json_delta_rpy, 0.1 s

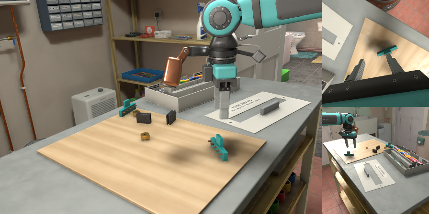R 598 240 108, 0 -1 -100, -68 73 -1, 61. Base. Camera 235 829 377, 65 -67 -35, -73 -68 -6

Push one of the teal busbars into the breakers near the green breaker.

{"arm": {"position": {"x": -5.4, "y": 7.1, "z": -8.7}, "rotation": {"roll": -0.2, "pitch": 0.0, "yaw": 2.4}}}
